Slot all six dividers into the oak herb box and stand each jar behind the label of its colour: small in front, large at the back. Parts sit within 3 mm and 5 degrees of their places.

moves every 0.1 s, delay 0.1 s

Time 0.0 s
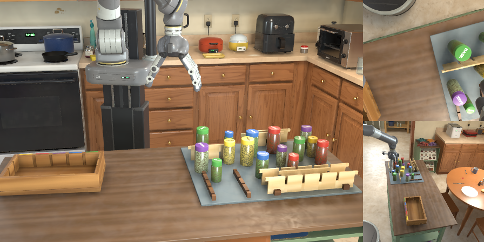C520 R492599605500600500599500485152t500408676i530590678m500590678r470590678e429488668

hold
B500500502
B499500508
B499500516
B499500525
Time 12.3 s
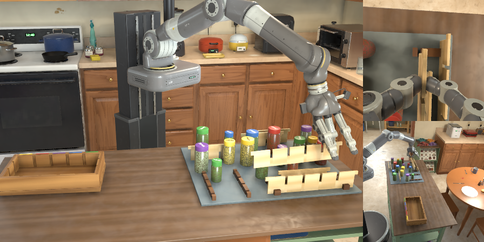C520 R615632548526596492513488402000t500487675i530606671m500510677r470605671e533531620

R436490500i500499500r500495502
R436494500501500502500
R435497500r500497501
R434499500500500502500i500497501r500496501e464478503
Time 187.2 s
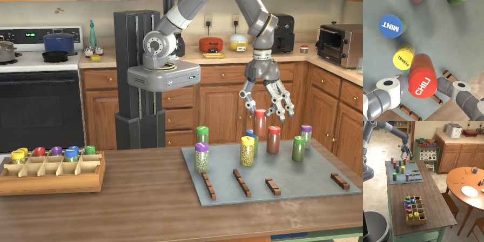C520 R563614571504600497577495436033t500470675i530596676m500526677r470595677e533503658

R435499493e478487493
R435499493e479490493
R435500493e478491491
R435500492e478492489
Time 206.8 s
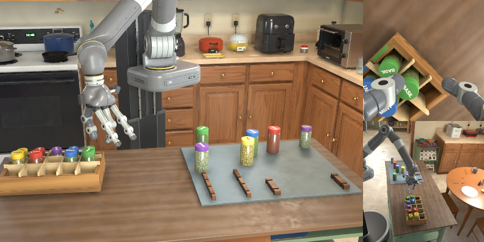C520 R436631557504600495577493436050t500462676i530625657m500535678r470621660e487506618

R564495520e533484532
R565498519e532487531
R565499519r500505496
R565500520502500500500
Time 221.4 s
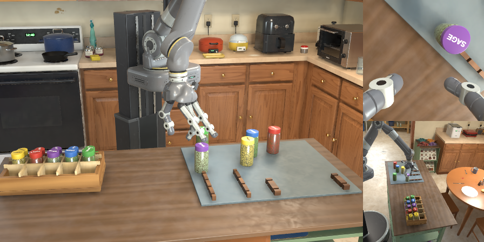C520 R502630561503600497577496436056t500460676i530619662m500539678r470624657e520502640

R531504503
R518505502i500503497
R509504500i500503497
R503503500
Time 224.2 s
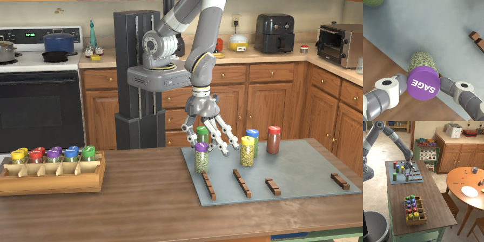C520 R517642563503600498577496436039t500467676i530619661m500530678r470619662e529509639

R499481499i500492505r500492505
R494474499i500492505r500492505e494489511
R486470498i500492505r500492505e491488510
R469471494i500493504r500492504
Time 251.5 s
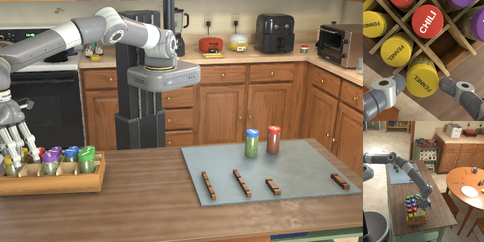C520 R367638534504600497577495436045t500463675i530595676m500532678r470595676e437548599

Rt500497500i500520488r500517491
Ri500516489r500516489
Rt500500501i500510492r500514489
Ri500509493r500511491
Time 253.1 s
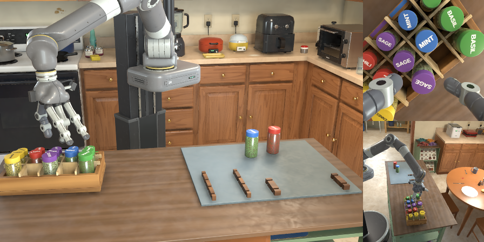C520 R403625545504600496577495436055t500459676i530622659m500538678r470625657e468520605

R566501519e543476523
R565501519e540479525
R565502520e538480526
R565502520e536482528
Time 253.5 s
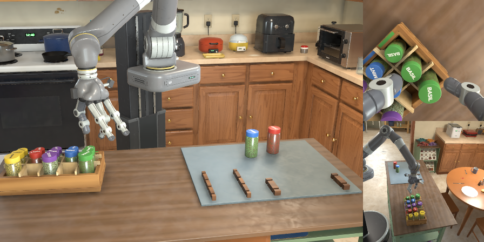C520 R432625554504600496577495436055t500459676i530622659m500538678r470625657e488508616

R565501519e533484530
R564501519e530486531
R565501519e528488531
R565502519501500500500e527490531
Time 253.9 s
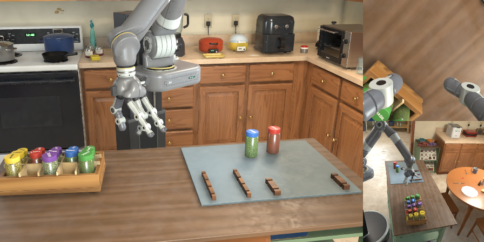C520 R461626563504600497577495436055t500459676i530622659m500538678r470625657e502500630

R565502519e525492531
R565501519e523494531
R564501519e521495530
R564502519e520497529
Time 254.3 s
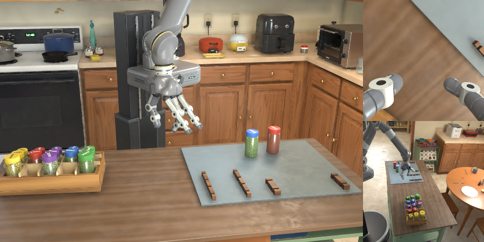C520 R490627571503600497577496436055t500459676i530622659m500538678r470625657e514497644

R564501519e520499528
R564501519e520501527
R565502519e520504526
R564502519e520506525
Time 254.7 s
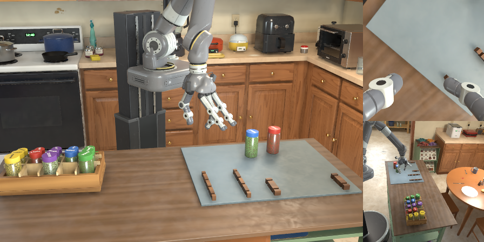C520 R519627580503600497577496436055t500459676i530622659m500538678r470625657e523496657

R564502519e521507523
R564503519e522509521
R561505518e521512519
R555506516
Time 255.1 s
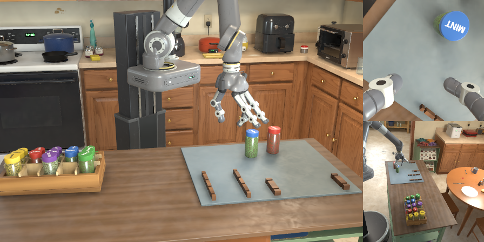C520 R547628589503600497577496436055t500459676i530622659m500538678r470625657e533500668

R542507513
R529507509
R516507504
R507506502
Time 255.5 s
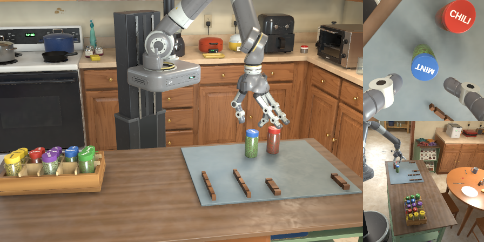C520 R564632594503600497577496436055t500459676i530622659m500538678r470625657e540505674

hold
R500500500
hold
hold
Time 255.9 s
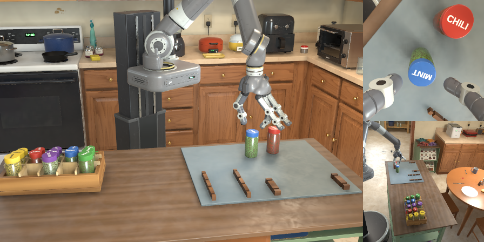C520 R566633595503600497577496436055t500459676i530622659m500538678r470625657e541506674

R500510499
R499520499
R500521499
R500516500e509509497
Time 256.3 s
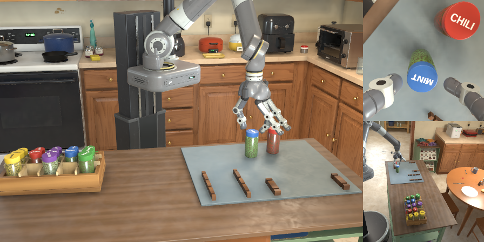C520 R565639594503600498577496436055t500459676i530622659m500538678r470625657e543508672

R500509501
hold
hold
hold
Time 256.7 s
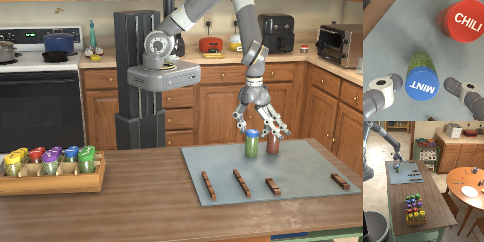C520 R566642594503600497577496436055t500459676i530622659m500538678r470625657e546511671

Rt500505500i500503497m500496501
hold
Rt500505500m500496501
Rt500506500i500503497m500494500
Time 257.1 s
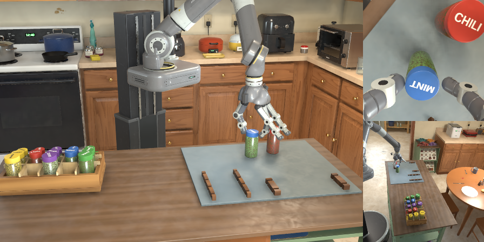C520 R566642594504600497577496436049t500463676i530621660m500535678r470625657e546511671

Rt500506500m500494500
Rt500506500m500494500
Rt500503499m500495498
Rt500508497i500501499m500486495r500497502
Rt500514495i500497502m500477492r500493506
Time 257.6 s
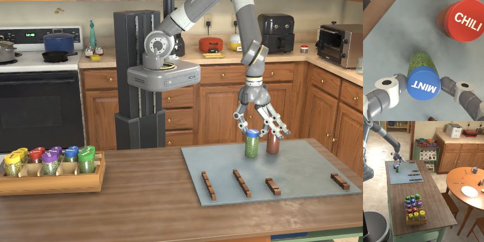C520 R565642594504600497577496436042t500467676i530621661m500532679r470625657e545510671

Rt500516495i500494505m500476492r500493506
R499494500t500516495i500493505r500492506
R499486500i500495503m500476492r500492506
R497478499i500496503r500492506
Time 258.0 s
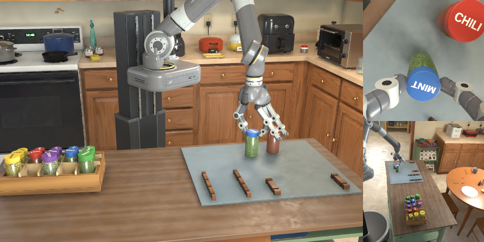C520 R565641594504600497577496436039t500467676i530613667m500530678r470617664e545510671

R492472497i500493504r500492505
R480470493i500493504r500492505
R463473487i500496502r500493504
R449478482i500496502r500493504e477484490
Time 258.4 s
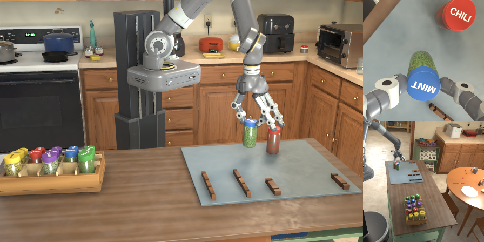C520 R561630593504600497577495436039t500468675i530605672m500530678r470607670e538503673

R442483479i500495503r500494503e478486487
R440487479e478488483
R439489479i500496502r500496502
R439491478r500496502
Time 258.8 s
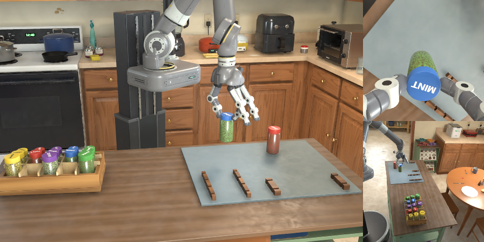C520 R537622584504600497577495436039t500468675i530600674m500530678r470600674e528496667

R439492478
R440492479e484498479
R440492479i500498500r500498500
R439492478
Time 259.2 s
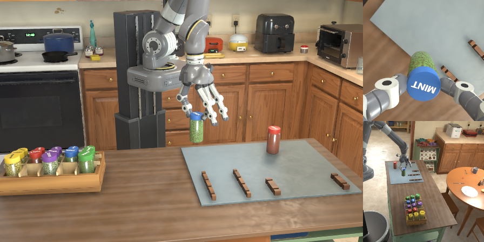C520 R510618574504600498577495436039t500468675i530598675m500530678r470596676e518494657

R439493478i500498501r500499500
R438493478e485505472
R439493479e485507471
R440492479e481508471
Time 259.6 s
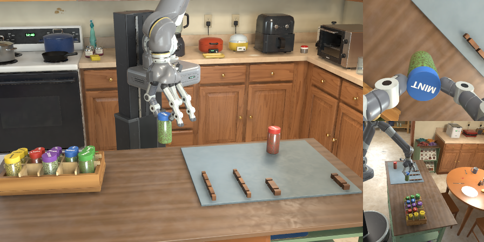C520 R482615564504600498577495436039t500468675i530596676m500530678r470595676e510495645

R439492479e479510470
R439493479e477512469
R439493479e474513469
R440493479e472515469
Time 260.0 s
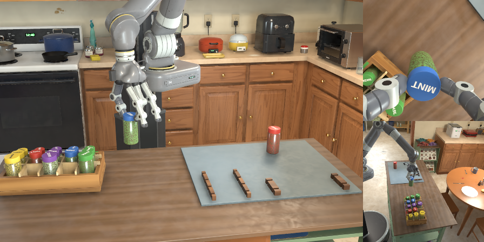C520 R455612555504600498577496436039t500468675i530595676m500530678r470594676e501499631

R439494478e469517470
R440496479e467519471
R443497480e466520474
R452499483e469519479
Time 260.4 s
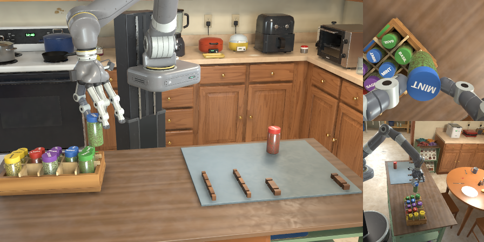C520 R428609545504600498577496436039t500468675i530595676m500530678r470594676e487507616

R464501488
R478503492
R488504496
R495503498
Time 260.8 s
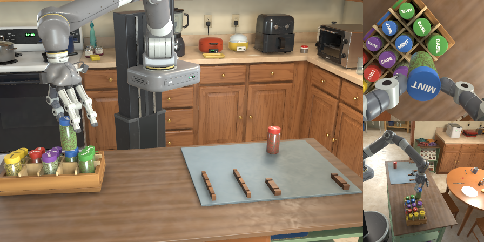C520 R411610539504600498577496436039t500468675i530595676m500530678r470594676e475515608

hold
hold
hold
hold
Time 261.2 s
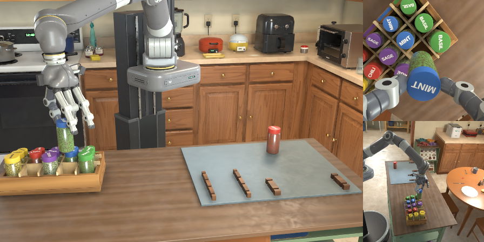C520 R410611538504600497577496436039t500468675i530595676m500530678r470594676e474516608

R500505501499500500500
R500512501
R500520501
R500525500
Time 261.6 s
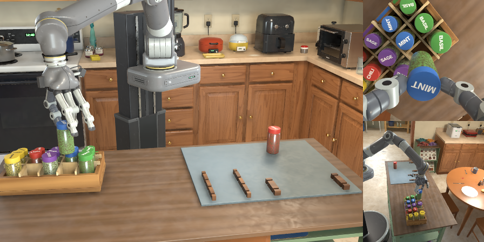C520 R410614538504600497577495436039t500468675i530595676m500530678r470594676e474516608

R500524500
R500520500e500510493
R499518501e500509494
R500517500e499507495
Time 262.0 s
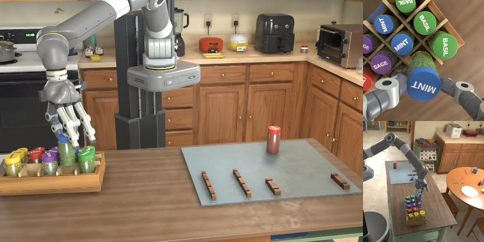C520 R409624538504600497577495436039t500468675i530595676m500530678r470594676e474520604

R500520500e499508494
R500524501e499510493
R500522501e498510493
R501517500e499508495
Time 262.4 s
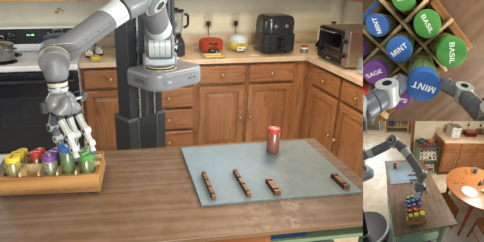C520 R409634538504600497577495436039t500468675i530595676m500530678r470594676e473524602

R501511500e499505497
R500506501e499503498
R500502501
R500500500
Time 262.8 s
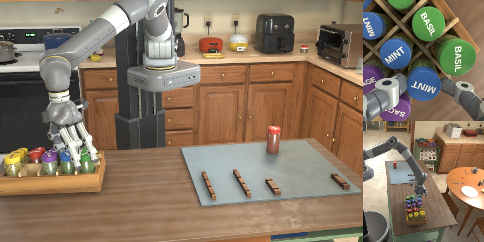C520 R410640538504600497577495436039t500468675i530595676m500530678r470594676e473527600

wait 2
Rt500508498m500488497
Rt500500501m500499500
Rt500498500m500501500
Rt500497500m500502500
Rt500497500m500503500
Rt500494500i500508496m500506500r500509496
Ri500517491r500519490
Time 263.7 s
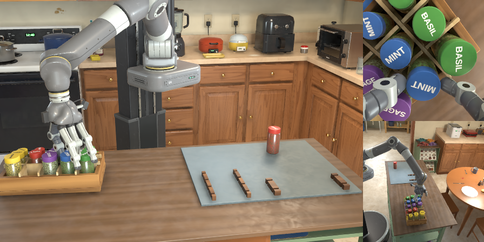C520 R409640538504600497577495436045t500464676i530595676m500533678r470594676e473527600

Ri500517490r500520488
Ri500514490r500516489
Ri500507494r500513490
Ri500508494r500509493
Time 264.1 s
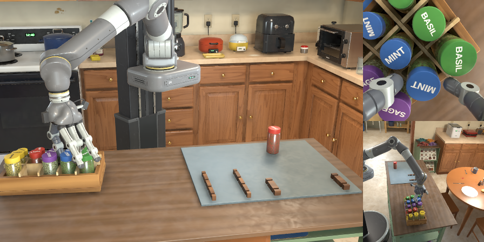C520 R410640538504600497577495436055t500460676i530611668m500538678r470614665e473527600

Rr500506495
R500495500i500507494
R500486500i500505496
R506480503i500505496r500501499
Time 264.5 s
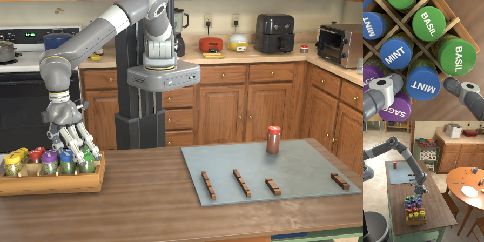C520 R409639538504600497577495436055t500460676i530617663m500538678r470623658e473527600

R516478506500500499500
R531480511i500505496
R547484516i500504496e535475520
R558489520e542475524
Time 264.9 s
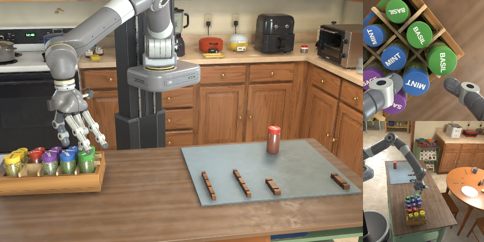C520 R417630541504600496577494436055t500460676i530621660m500538678r470624657e478519606

R562494522
R562497522
R562499522
R563500522e534485531
